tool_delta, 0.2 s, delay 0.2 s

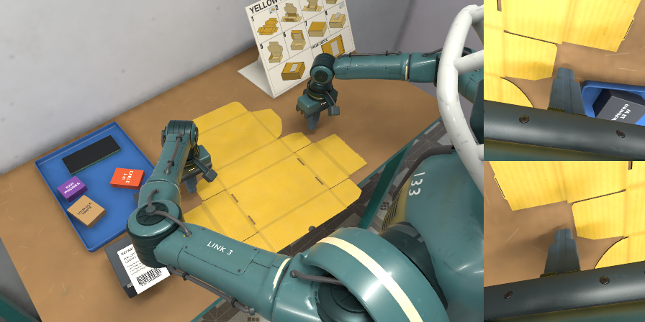R 206 833 809, -1 100 1, -83 0 -55, 0. L -136 834 581, 0 100 0, -84 0 -55, 0. Base. Camera 879, 0 78 63, 100 1 0

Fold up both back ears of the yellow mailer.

R502500543500499500501 L501501538501499500501
